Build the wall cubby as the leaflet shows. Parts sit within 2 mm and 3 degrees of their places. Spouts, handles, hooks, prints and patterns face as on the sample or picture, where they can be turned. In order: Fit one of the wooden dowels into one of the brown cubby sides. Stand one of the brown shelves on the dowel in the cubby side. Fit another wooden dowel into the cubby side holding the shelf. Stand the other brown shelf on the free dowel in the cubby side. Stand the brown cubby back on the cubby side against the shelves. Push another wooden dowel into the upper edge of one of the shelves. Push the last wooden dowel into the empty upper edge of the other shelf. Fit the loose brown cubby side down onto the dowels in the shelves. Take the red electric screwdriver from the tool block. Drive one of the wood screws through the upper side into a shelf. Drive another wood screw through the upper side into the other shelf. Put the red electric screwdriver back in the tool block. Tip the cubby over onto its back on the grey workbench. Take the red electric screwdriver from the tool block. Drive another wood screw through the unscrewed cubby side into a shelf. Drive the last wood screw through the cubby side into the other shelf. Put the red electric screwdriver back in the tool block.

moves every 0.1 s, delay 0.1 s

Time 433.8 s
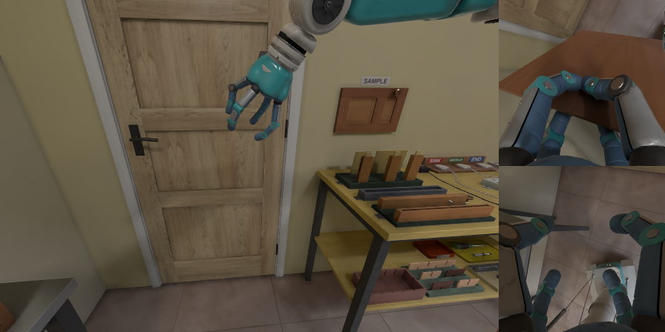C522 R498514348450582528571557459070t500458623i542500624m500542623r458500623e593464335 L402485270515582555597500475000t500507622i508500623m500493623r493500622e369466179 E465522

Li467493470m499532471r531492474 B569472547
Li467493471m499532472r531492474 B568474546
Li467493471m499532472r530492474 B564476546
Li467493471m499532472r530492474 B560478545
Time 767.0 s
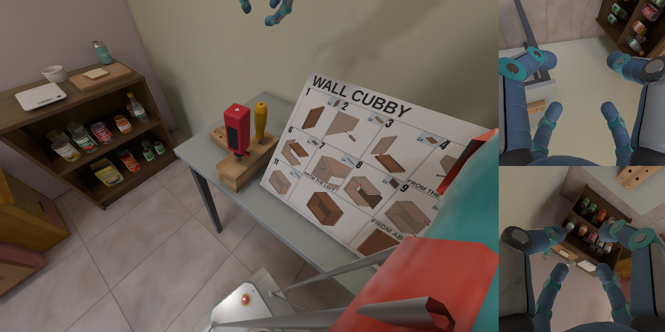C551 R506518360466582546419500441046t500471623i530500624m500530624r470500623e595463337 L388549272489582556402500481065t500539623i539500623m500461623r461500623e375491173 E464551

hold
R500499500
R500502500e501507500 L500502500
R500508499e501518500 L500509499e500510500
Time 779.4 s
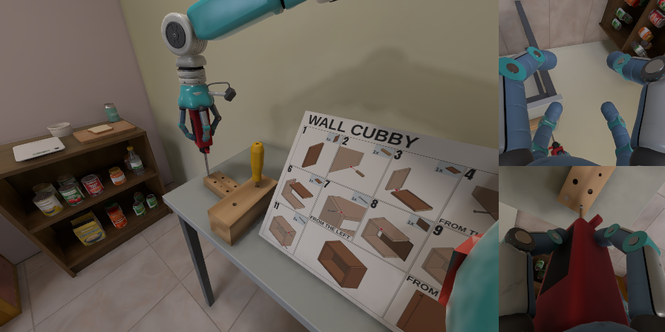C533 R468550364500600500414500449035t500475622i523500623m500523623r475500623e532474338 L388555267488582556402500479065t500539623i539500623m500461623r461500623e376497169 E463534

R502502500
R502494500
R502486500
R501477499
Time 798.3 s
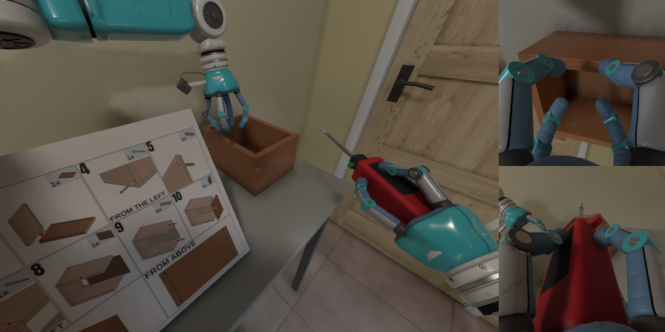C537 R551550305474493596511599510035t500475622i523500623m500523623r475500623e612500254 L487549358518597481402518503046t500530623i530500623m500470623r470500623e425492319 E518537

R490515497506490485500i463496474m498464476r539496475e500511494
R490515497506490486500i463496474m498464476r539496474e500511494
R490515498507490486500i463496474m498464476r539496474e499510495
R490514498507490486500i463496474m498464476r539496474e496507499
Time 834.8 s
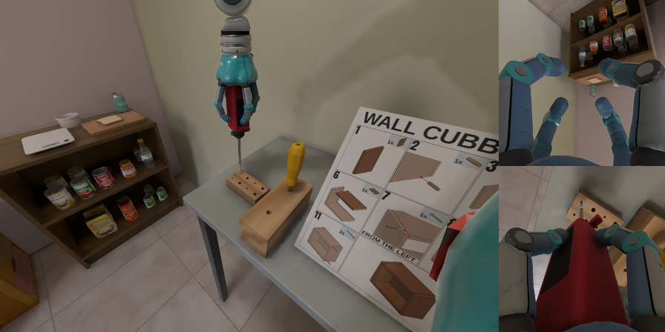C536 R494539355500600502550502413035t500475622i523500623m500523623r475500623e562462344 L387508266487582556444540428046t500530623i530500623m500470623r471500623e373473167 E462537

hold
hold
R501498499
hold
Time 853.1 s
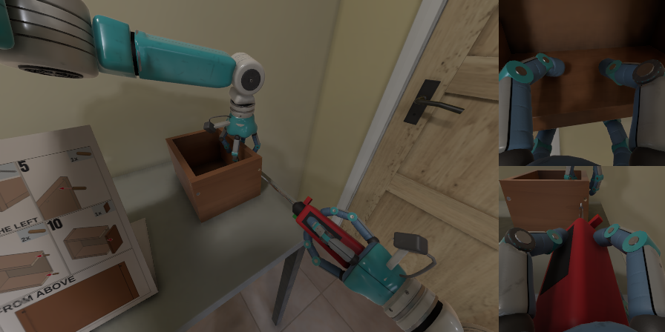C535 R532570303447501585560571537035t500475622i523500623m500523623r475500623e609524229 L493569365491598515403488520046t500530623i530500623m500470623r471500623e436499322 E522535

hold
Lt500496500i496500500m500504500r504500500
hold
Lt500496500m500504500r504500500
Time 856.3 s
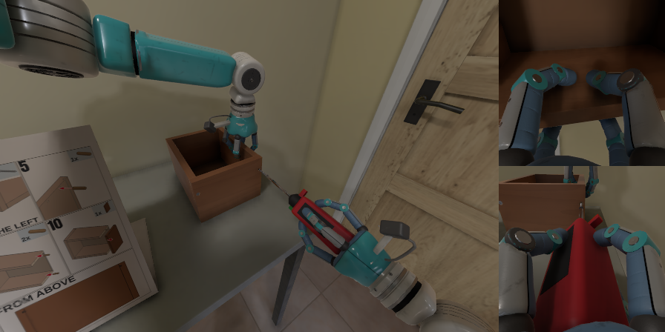C535 R531571310446498584559571539035t500475622i523500623m500523623r475500623e604525234 L493569365491598515403488520019t500515622i516500622m500483622r482500622e437499322 E522535

R495498506
R497498504
R499498501 Li467499473m501537471
hold
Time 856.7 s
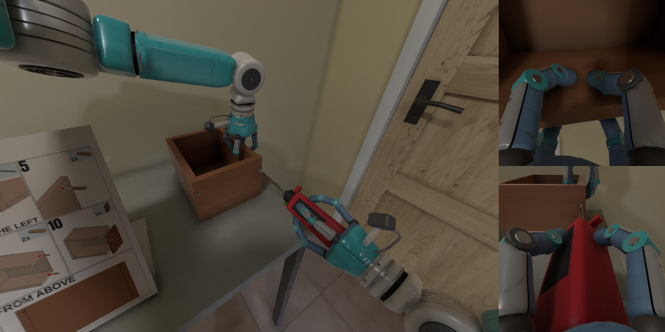C535 R529571312446498584558571539035t500475622i523500623m500523623r475500623e603525235 L493569365491598515403488520019t500515622i516500622m500483622r482500622e437499322 E522535

hold
hold
R499498501 L501498496
R497498503 L503498493
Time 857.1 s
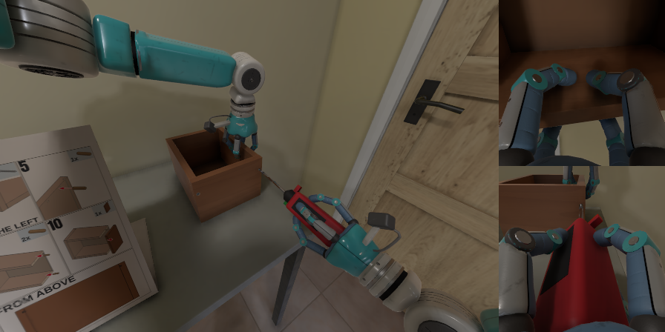C535 R529571312446498584559571539035t500475622i523500623m500523623r475500623e602525235 L493569365491598515403488520019t500515622i516500622m500483622r482500622e436499322 E522535

R496497505 L505498491500500499500i467499474m501536471r536499472
R495497506 L507498489
L507498488i467499475m501536471r536499471
L507498488499501499500i467500473m500536472r536500472
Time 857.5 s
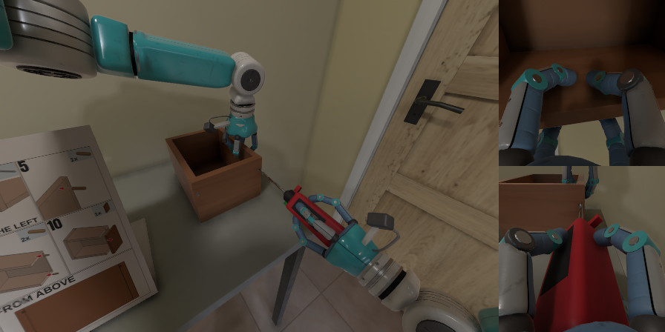C535 R529572313446498584558571539035t500475622i523500623m500523623r475500623e602526235 L493569364491598517403488519019t500515622i516500622m500483622r482500623e436500321 E522535

hold
hold
R495496506
R495496507 L508498489
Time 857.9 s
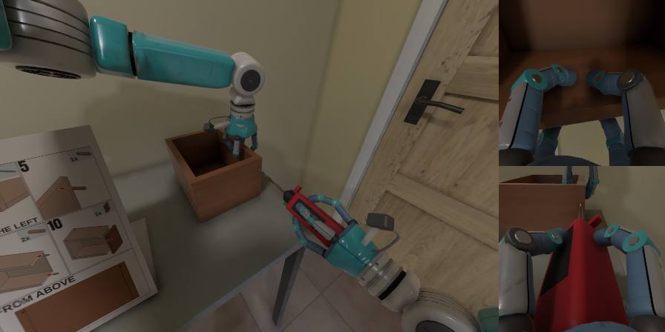C535 R529571312445498584558571540035t500474622i523500623m500523623r475500623e602526235 L493569364491598517403488519019t500515622i516500622m500483622r482500622e435500321 E522535

R493495508 L510498488
R492494509 L512498486
R491493511 L514498484e505498500
R491493512 L515498483
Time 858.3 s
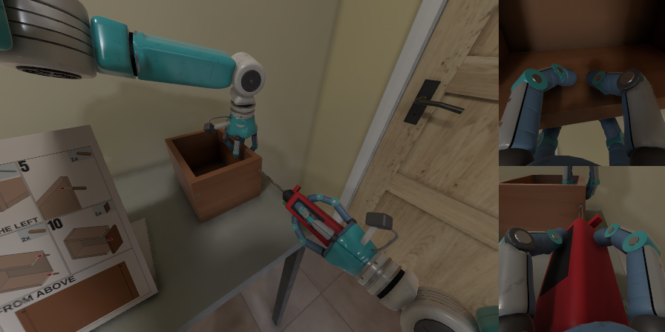C535 R529571313445498584558571540035t500474622i523500623m500523623r475500623e602525235 L493569364490598517403487518019t500515622i516500622m500483622r482500623e436499322 E522535

hold
hold
hold
hold
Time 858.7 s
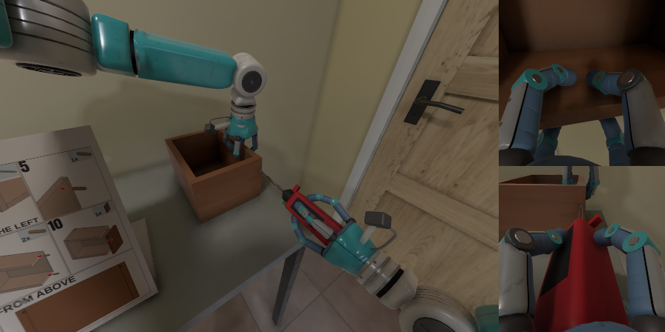C535 R529571313445498584559571540035t500475622i523500623m500523623r475500622e602526235 L493569364490598518403486518019t500515622i516500622m500483622r482500623e436499322 E522535

hold
hold
R491493512 L515498483
R490493513 L516498483
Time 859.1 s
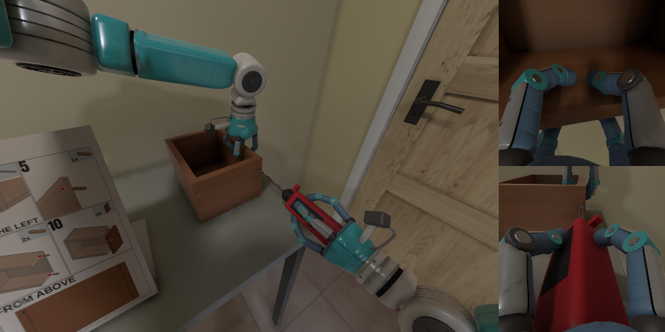C535 R529571313446498584559571540035t500475622i523500623m500523623r475500622e601526236 L493569364490598518403486518019t500515622i516500622m500483622r482500623e436499322 E522535

R490493513
hold
hold
hold
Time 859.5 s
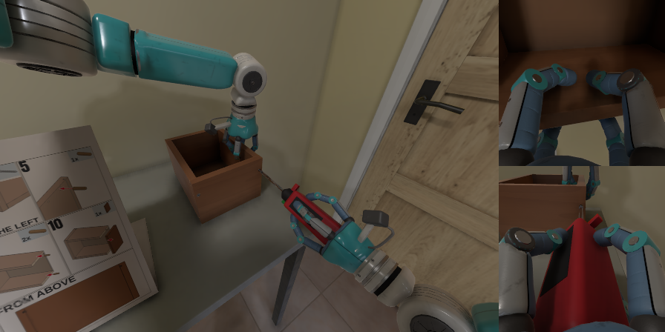C535 R528571314446498584559570540035t500475622i523500623m500523623r475500622e601526236 L493569364489598518403486518019t500515622i516500622m500483622r482500623e436499322 E522535

hold
hold
hold
R491493513
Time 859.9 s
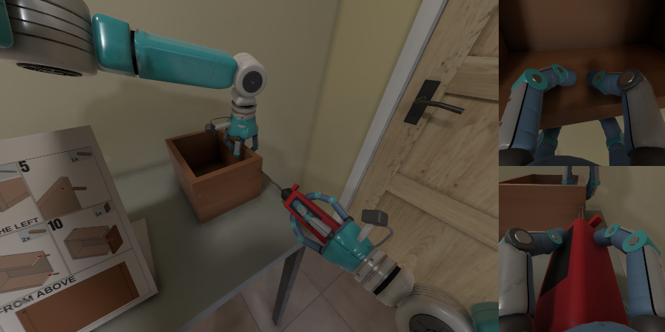C535 R528571314446498584559570540035t500475622i523500623m500523623r475500622e601526236 L493569364489598518403486518019t500515622i516500622m500483622r482500623e436499322 E522535

R490493514 L516498484
hold
hold
hold
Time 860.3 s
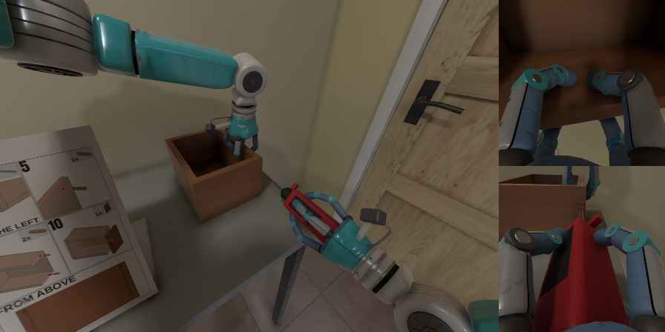C535 R528571315446498584559570540035t500475622i523500623m500523623r475500622e601526236 L493569364489598518403486518019t500515622i516500622m500483622r482500623e437499322 E522535

R490493512
hold
hold
hold
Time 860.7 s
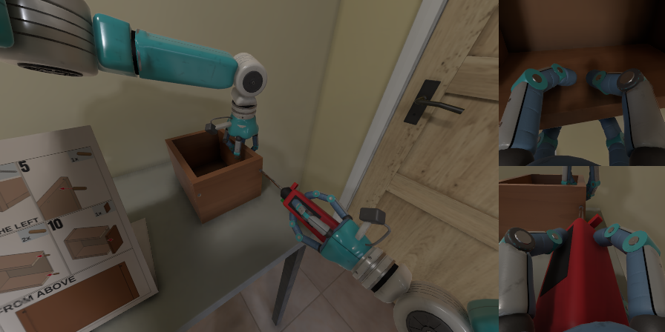C535 R528571315446498584559570540035t500475622i523500623m500523623r475500622e600526236 L493569364489598518403486518019t500515622i516500622m500483622r482500623e437499322 E522535

R490493512 L515498484
R489493513
hold
R489493512
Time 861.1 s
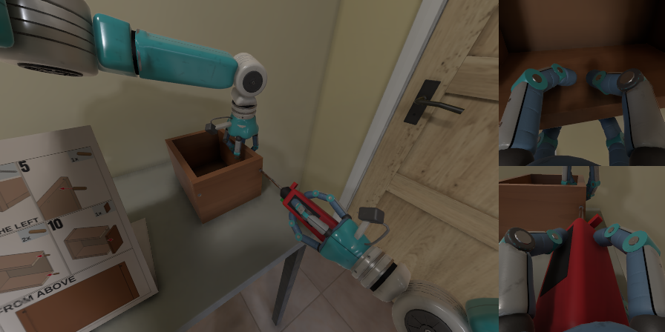C535 R528571315446498584559570540035t500475622i523500623m500523623r475500622e600526237 L493569364489598518403486518019t500515622i516500622m500483622r482500623e437499322 E522535

hold
hold
hold
hold
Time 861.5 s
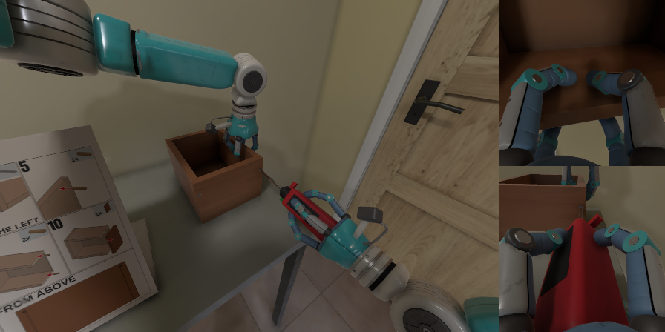C535 R528571315446498584559570540035t500475622i523500623m500523623r475500622e600526237 L493569364490598518402486517019t500515622i516500622m500483622r482500623e437499322 E522535

hold
L514498484
R490493511
L513498484
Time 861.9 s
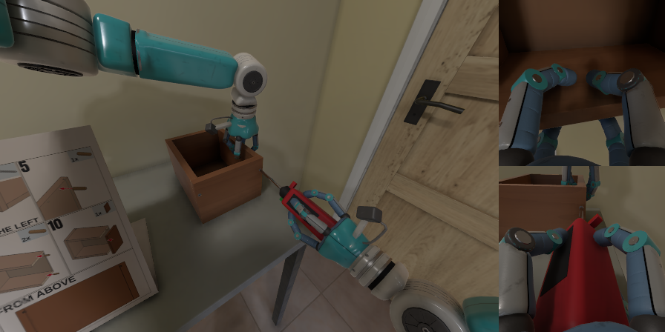C535 R527571316446498584560570540035t500475622i523500623m500523623r475500622e600526237 L493569364490598518402486518019t500515622i516500622m500483622r482500623e437499322 E522535

hold
hold
hold
R490494510 L513498485
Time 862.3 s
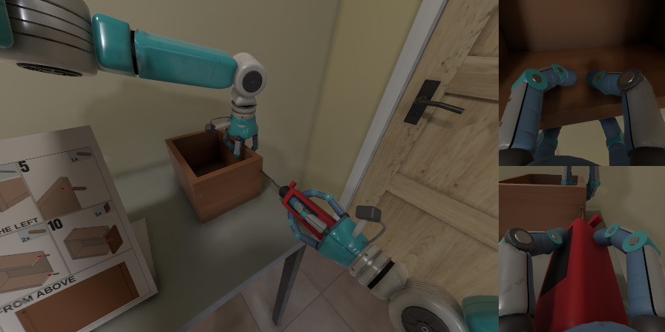C535 R527571316446498584560569540035t500475622i523500623m500523623r475500622e600526237 L493569364490598518402487518019t500515622i516500622m500483622r482500623e436499322 E522535

hold
L512498486
hold
hold
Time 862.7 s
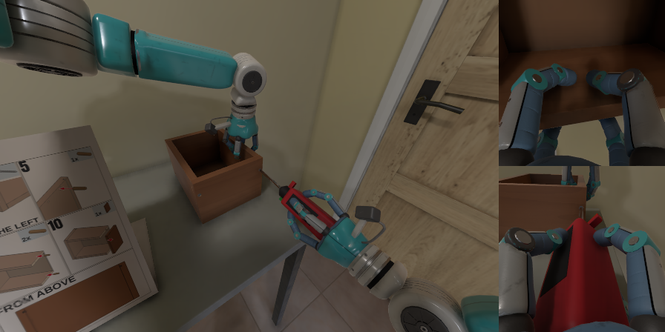C535 R527571316446498584560569540035t500475622i523500623m500523623r475500622e599526237 L493569364490598518402487518019t500515622i516500622m500483622r482500622e436499322 E522535

R492494507 L509498489
R495495505 L506498493497502499500
R497497502 L503498497
R499498500 L500498500
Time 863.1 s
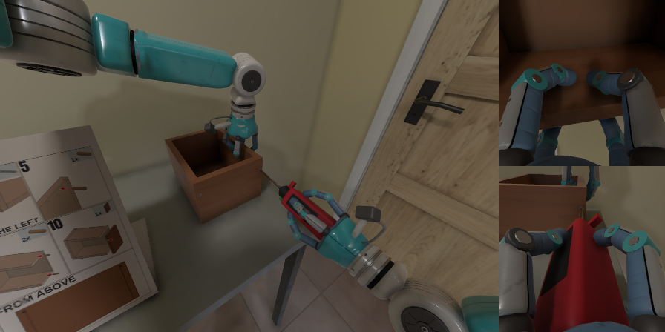C535 R527571316446498584560570540035t500475622i523500623m500523623r475500623e600526237 L493569364490598516403487519019t500515622i516500622m500483622r483500622e437499322 E522535

R500498499
L500498500
hold
hold
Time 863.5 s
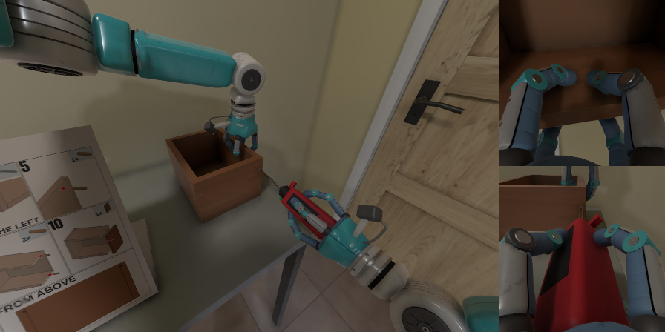C535 R527571316446498584559571539035t500475622i523500623m500523623r475500623e600526237 L493569365491598515403488519019t500515622i516500622m500483622r483500622e436499322 E522535

R499498499
hold
R498498499
hold
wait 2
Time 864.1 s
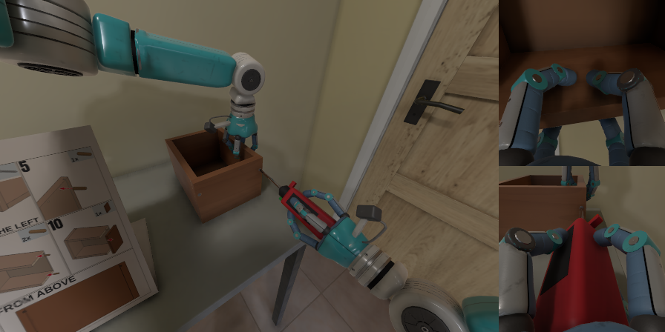C535 R527571316446498584559571539035t500475622i523500623m500523623r475500623e600526237 L493569365491598515403488519019t500515622i516500622m500483622r483500622e436499322 E522535

R501498496
R503498493
R504498491
R504498493
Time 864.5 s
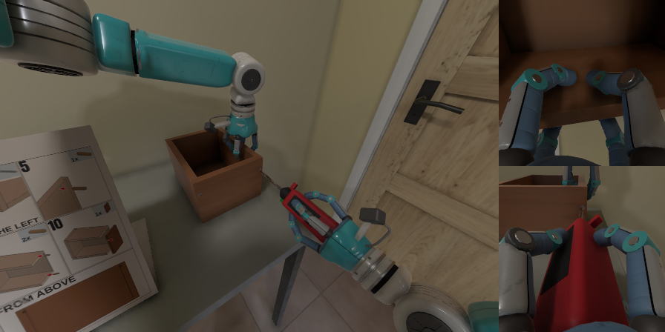C535 R528571313446498584559571539035t500475622i523500623m500523623r475500623e601526235 L493569365491598515403488519019t500515622i516500622m500483622r483500622e437499322 E522535

R503498495
hold
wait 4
R500498500
hold
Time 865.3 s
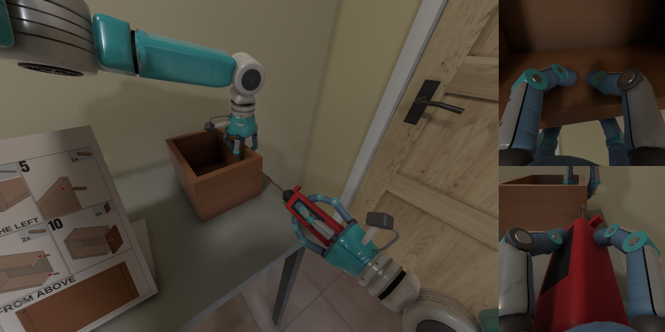C535 R529571312446498584559571539035t500475622i523500623m500523623r475500623e602526235 L493569365491598515403488519019t500515622i516500622m500483622r483500622e437499322 E522535

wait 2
Lt500486492i481500489m500521488r520500489
L500498500500500500500t500501500i499500500m500501500r501500500
Lt500501500i501500500m500499500r499500500
Lt500502500i503500500m500497500r498500500
Lt500503500i503500500m500497500r497500500
Lt500509500i508500500m500492500r492500500
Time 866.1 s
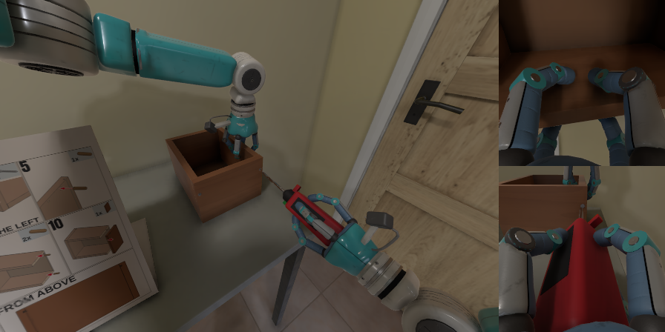C535 R529571313446498584559571539035t500475622i523500623m500523623r475500623e602526235 L493569365491598515403488519026t500518623i519500622m500480623r480500623e437499322 E522535

L500498499t500513500i513500500m500488500r488500500
Lt500511500i511500500m500492500r491500500
Lt500505500i506500500r496500500
R503497496 L500494499
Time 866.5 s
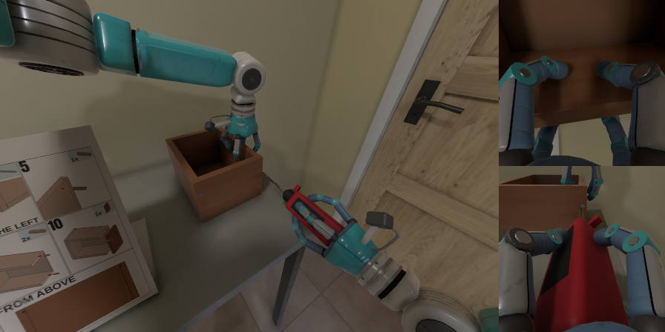C535 R529571313446498584558571539035t500475622i523500623m500523623r475500623e602526235 L493569365491598515403488519046t500530623i529500622m500471623r470500623e437499322 E522535

R510493486498500500500e515493493 L500482499t500499500
R516483483495502501500e525487488 L500470499
R517465491490505503500e531478488 L499464498
R516450499485506505500e532469493 L499462497501500499500
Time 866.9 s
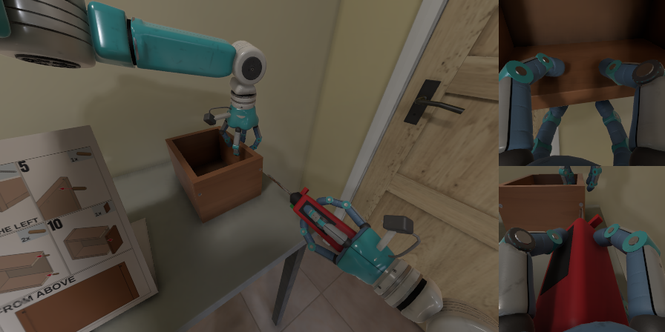C535 R534566308448502585558574533035t500475622i523500623m500523623r475500623e611520231 L493561365491598515403488519046t500530623i530500623m500470623r470500623e434494324 E522535

R515444502484505506500e531459501 L498459495503501498500
R514444502484505506500e526451509 L496456490506503497500
R514444502483506505500 L494453482510506494500
R514445502483506505500 L492451477513507492500
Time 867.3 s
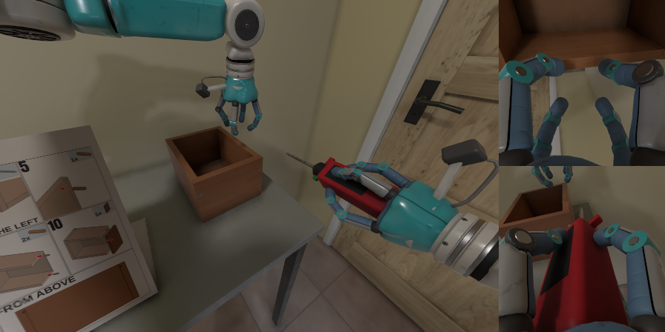C535 R541544309454519587554584510035t500475622i523500623m500523623r475500623e623499233 L492543362496597522403491522046t500530623i530500623m500470623r470500623e424486325 E522535

R514445502483506506500 L491451475514507492500
R515446503483506506500 L493451475515507492500
R516446503483507505500 L494451475514508491500
R516445503483507505500 L493456477513507492500
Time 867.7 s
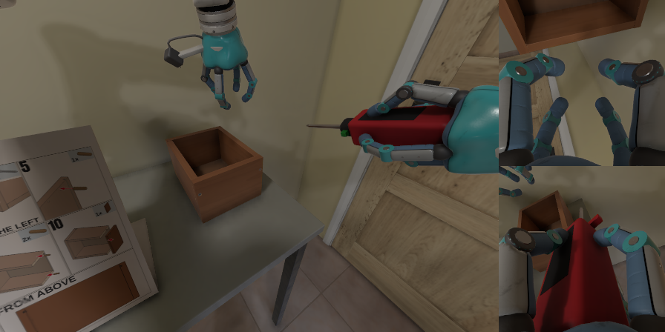C535 R547521310460538583546587483035t500475622i523500623m500523623r475500623e628469235 L489522352511590543405497531046t500530623i530500623m500470623r470500623e410478324 E522535

R515445502483506505500 L493465481510506494500
R514446502484506505500 L496476487507504496500
R514452503485506504500 L499488494
R512457503486505504500
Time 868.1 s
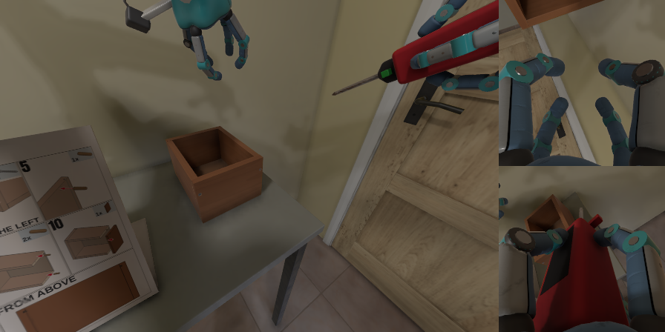C535 R554499311463554575537583458035t500475622i523500623m500523623r475500623e624437229 L488509346522582553407500538046t500530623i530500623m500470623r470500623e404473322 E522535

R510462502489504504500
R507468500491503503500
R505476500494503502500
R503485501
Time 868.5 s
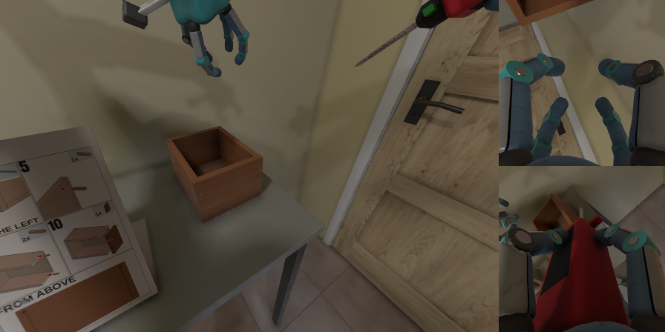C535 R558485312464564568530577443035t500475622i523500623m500523623r475500623e610414223 L488509346522582553407500538046t500530623i530500623m500470623r470500623e404473322 E522535

hold
hold
hold
L499498498 B500501501
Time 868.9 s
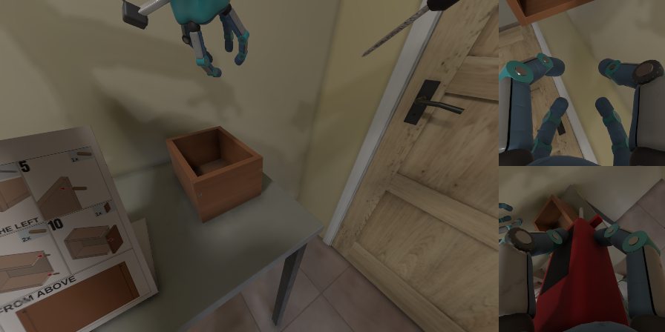C535 R559484312464564568529577443035t500475622i523500623m500523623r475500623e608412223 L488509346522582553407500538046t500530623i530500623m500470623r470500623e404473322 E522535

B500501504
B499501509
B499501516
B499501523
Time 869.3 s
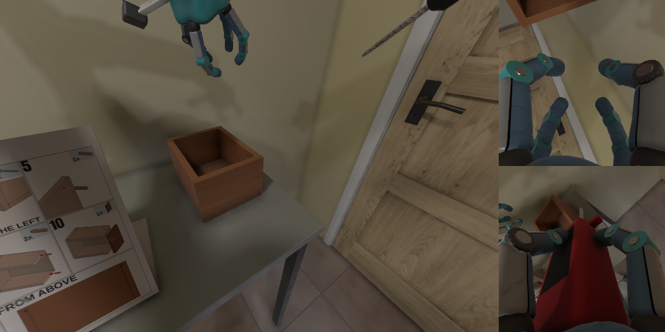C535 R559484312464564568529577443035t500475622i523500623m500523623r475500623e608412223 L488509346522582553407500538046t500530623i530500623m500470623r470500623e403473321 E522535

B499502527
L499499499 B498503531
B498504535
R499498499 B497505541
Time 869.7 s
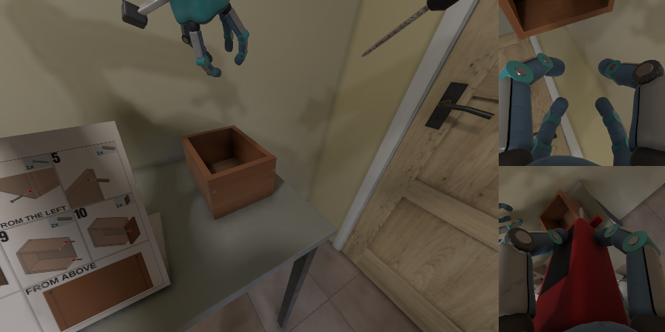C535 R559484312464564568529577443035t500475622i523500623m500523623r475500623e608412223 L487509346522582553407500538046t500530623i530500623m500470623r470500623e404474322 E522535

B497506545
B497507551
L499499500 B497509555
B496510559
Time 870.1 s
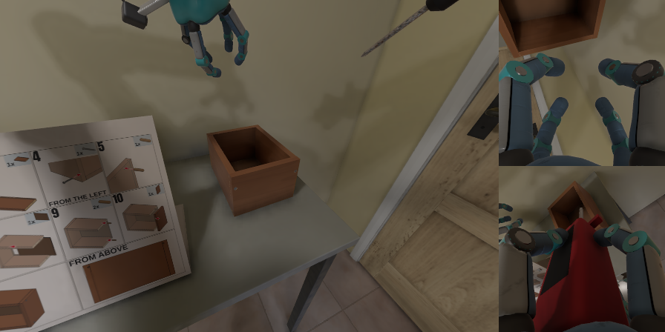C535 R558484312464564568529577443035t500475622i523500623m500523623r475500623e608412223 L487509346522582553407500538046t500530623i530500623m500470623r470500623e404474322 E522535

L499499500 B496512563
R499498499 B496514567
B495516570
B494518572
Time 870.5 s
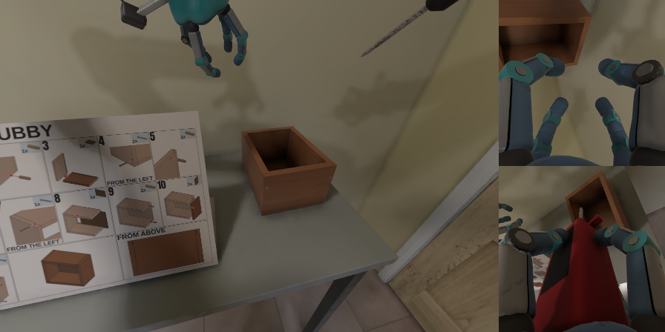C535 R558484312464564568529577443035t500475622i523500623m500523623r475500623e608412223 L487509346522582553407500538046t500530623i530500623m500470623r470500623e404474322 E522535

B494520578
R499498500 L499498499 B494522581
B493525582
L499499500 B493527583
